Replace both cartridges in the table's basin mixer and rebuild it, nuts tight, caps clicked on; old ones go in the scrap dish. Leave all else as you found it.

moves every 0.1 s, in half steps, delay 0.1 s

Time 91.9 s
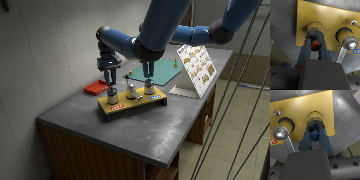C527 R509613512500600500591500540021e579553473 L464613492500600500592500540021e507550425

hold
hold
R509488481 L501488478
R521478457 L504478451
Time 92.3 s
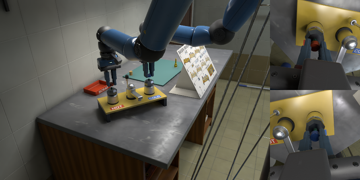C527 R510612510500600500591500540021e580554471 L465612490500600500592500540021e508551423

R531482438 L506480427
R535494426 L508492414
R536520430 L508518419
R529546443 L506546431
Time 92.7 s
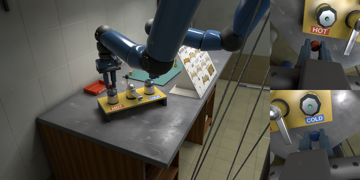C527 R516610498500600500591500540021e587558465 L466610476500600501592500540021e512557413

R520570458 L503570450
R513586471 L502586464
R509594481 L500594477
R506594487 L501594486
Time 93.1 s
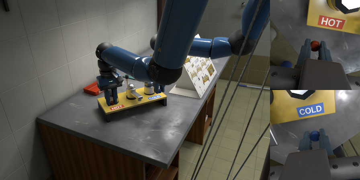C527 R521629489501600500591499540021e595561460 L466629465500600500592500540021e517560404

R503586494 L502588492
R501578497 L501580497
R502564499 L500564500
R500548500 L500548500
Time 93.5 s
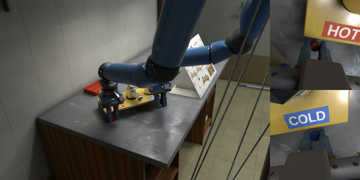C527 R521645488501600500591499540021e592560461 L467645464500600500592500540021e515560406

R500524500 L500524500
hold
R502500499
hold
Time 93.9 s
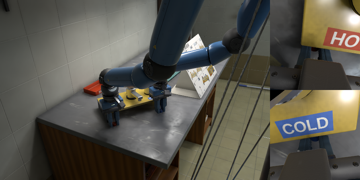C527 R521650488500600500591500540021e590559462 L467650464500600500592500540021e513559408

L500500500
hold
R498502501
hold
hold
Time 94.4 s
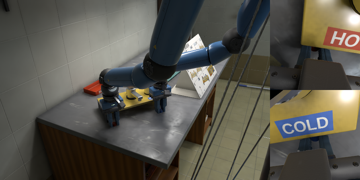C527 R521650488500600500591500540021e590559462 L467650464500600500592500540021e513559408

R499502503500500500540 L500500500500500500540
R499502503500500500540 L500500500500500500540
R498502501500500500540 L500500500500500500540
R498502501500500500540 L500500500500500500540
R498500501500500500529 L500500500500500500540
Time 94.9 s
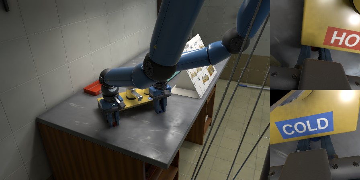C527 R521650488500600500591500540033e589559462 L467650464500600500592500540021e513559407

hold
hold
hold
R502496499 L500496500
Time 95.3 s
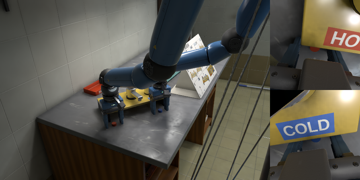C527 R521650488500600500591500540062e589559462 L467650464500600500592500540061e513559407

R502480499 L500480500
R500460500 L500460500
R498436501500506500500 L501436502500506500500
R501418502500512500500 L500418504500512500500
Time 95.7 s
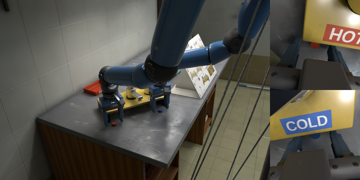C527 R521644488500600500592500540062e592560461 L467644464500600500592500540061e516560405

R499408505500516500500 L500408504500514500500
R495404508500516500500 L501402509500516500500
R492402514500514500500 L500402516497516499500
R489404520500514500500 L496404525497516499500
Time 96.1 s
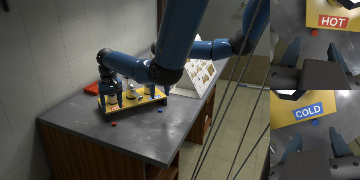C527 R520624489500600500596500530062e595561460 L467623465500600501596500529061e517560404

R484412532499516498500 L495412538500514500500
R479426543499516498500 L496426549500514500500
R475452552500514500500 L496454560499516498500
R473480557502514499500 L494480569499514498500
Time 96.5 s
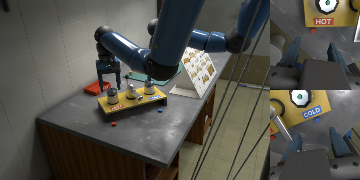C527 R517608495500600500598500520062e590559463 L466607473500600500598500520061e514558409

R471510561502514499500 L495510570500514500500
R472532558500514500500 L496532568500514500500
R480538544500514500500 L497540550500514500500
R487532526500514500500 L498532532501514502500
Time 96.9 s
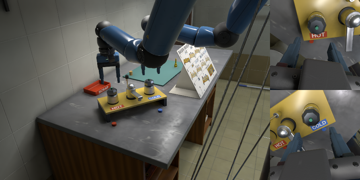C527 R511609508501600500600500509062e581555471 L465608488500600499600500509061e509552421

R494518510 L500518512503508501500
R500504500501502502500 L501504502
hold
L502498499500500500500
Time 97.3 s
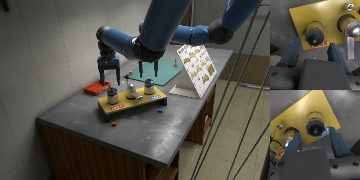C527 R509613512501600500600500503062e579553473 L465613492500600500600500503061e508550424

L500500500
R498500501
R498514501 L498514501
R500540500 L498540501
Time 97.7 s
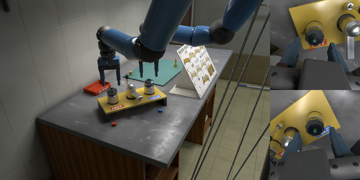C527 R509613512500600500600500503062e579553473 L465613492500600500600500503061e507550425

R502552499 L498554501500502500500
R500546500 L500548500
R500532500 L500532500
R500514500
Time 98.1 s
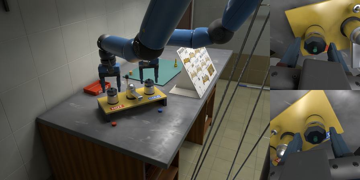C527 R510623512500600500600500503062e578552473 L464624492500600500600500502061e506549426

hold
hold
L502500499
hold
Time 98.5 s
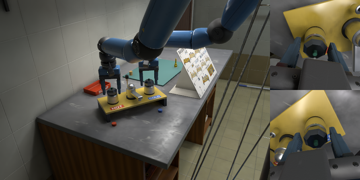C527 R509624512500600500600500503062e578552473 L464624492500600500600500502061e506549426

hold
L499502503
hold
hold
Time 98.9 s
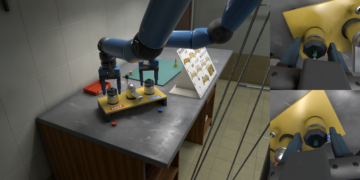C527 R509624512500600500600500503062e578552473 L464625492500600500600500502061e506548426

hold
R502500499500500500460 L499498498500500500460
R500500500500500500460 L500498500500500500460
R500500500500500500460 L500500500500500500460
hold
R500498500500500500460 L500500500500500500460
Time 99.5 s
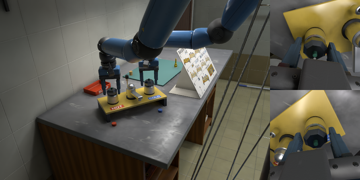C527 R510625512500600500600500503053e578552473 L464625492500600500600500502050e506548427

R500498500500500500460 L499498498500500500460
R500498500500500500490 L499498498500500500490
R500498500500500500490 L500498500500500500490
R500484500500500500490 L500486500501500502490
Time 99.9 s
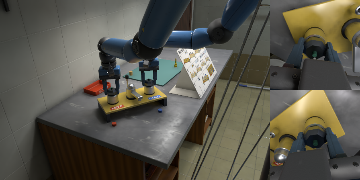C527 R510625512500600500600500503047e578552473 L464625492500600500600500502046e506548427

R500460500 L500462500
R500442500 L500442500
R499438498 L500438500
R499442498 L499450498
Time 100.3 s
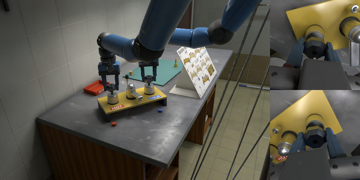C527 R510618512501600499600499503047e579553473 L464618492500600500600500502046e507550425

L499464498500500500500
R502492499
hold
hold
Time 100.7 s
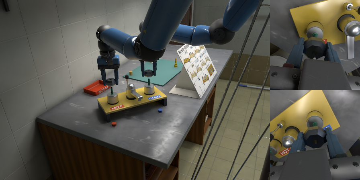C527 R510612512500600500600500503047e579553473 L464612492500600500600500502046e507550425

R522490487500494500500 L503488489500492500500
R548480472500486500500 L509478472500486500500
R570482457500484500500 L519490445500482500500
R583492449500484500500 L524510423500482500500
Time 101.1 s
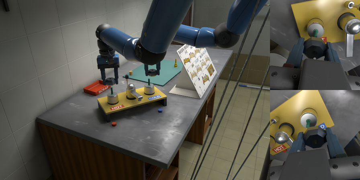C527 R518609507500600500599500511047e588558468 L466610487500600500599500510046e510553419

R583516449500482500500 L524534411500482500500
R576542455500482500500 L523550412500484500500
R559568466499484498500 L520562416498484501500
R541586476499484498500 L518570424498482501500
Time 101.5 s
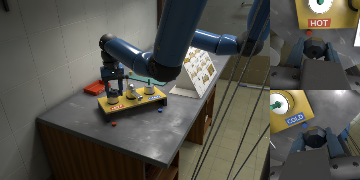C527 R533615498500600500597500522047e601562460 L470618469500600500598500522046e517559407

R528596484500482500500 L517580434500482500500
R519598489501482502500 L514588445500484500500
R510594494500484500500 L509590464500484500500
R505586497500484500500 L505586481500484500500
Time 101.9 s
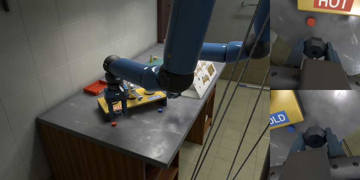C527 R539639494501600500593500536047e607564457 L474639455500600500593500536046e524563396

R500566500 L501568495500490500500
R500548500 L500548500
R498524501 L500524500
L502506499
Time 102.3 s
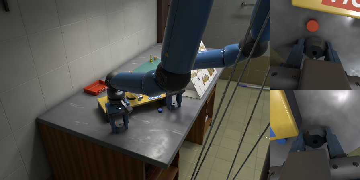C527 R539650494500600500592500540047e605563458 L474650455500600500592500540047e522562397

R502502499
hold
R503512501500500500522 L502512499500500500522
hold
hold
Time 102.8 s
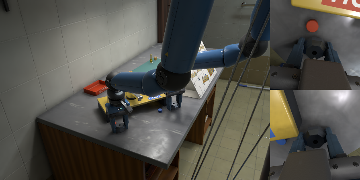C527 R539650494500600500592500540047e604563459 L474650455500600500592500540046e521562398

hold
hold
R496506500
R497504502 L504506502
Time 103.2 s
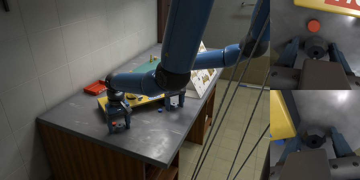C527 R540650494500600500592500540069e604563458 L474650454500600500592500540068e521562398

R497492502 L504494502
R497476502 L504478502
R500458500 L499456503
R502446499 L501444502
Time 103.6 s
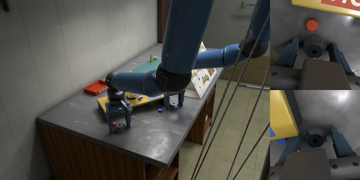C527 R539647495500600500592500540069e606564457 L474647455500600500592500540068e523563396

R498430501500504500500 L497436515500504500500
R493420504500508500500 L491430536500508500500
R483414510500508500500 L483428559500510500500
R472414516499508498500 L479432575500510500500
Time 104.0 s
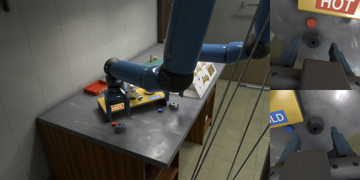C527 R539634495500600500593500538069e608564457 L473635459500600500593500537068e523563397

R457420525499508498500 L476434586499510498500
R445430532500510500500 L477438588499512498500
R434446539500510500500 L477442588500512500500
R428460543500508500500 L479450582500510500500
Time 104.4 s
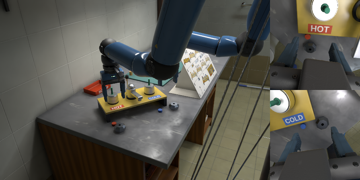C527 R528615501500600500595500530069e596561463 L468619479500600500596500528068e512556415

R426478544500508500500 L483468566500510500500
R431494541500508500500 L488486547500510500500
R448506530500508500500 L493496523
R467512519500508500500
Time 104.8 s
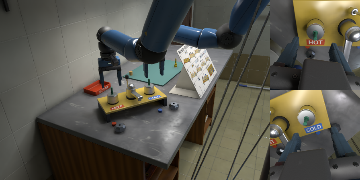C527 R512611510500600500597500525069e581554472 L464613492500600499598500521068e507550425

R486510508 L502500499
R497502502501502502500
hold
hold
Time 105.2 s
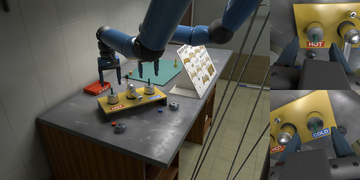C527 R509613512501600500598500521069e579553473 L464613492500600500598500521068e507550425

R500526500 L500526500
R500552500 L500552500
R500566500 L500566500
R500568500 L500568500
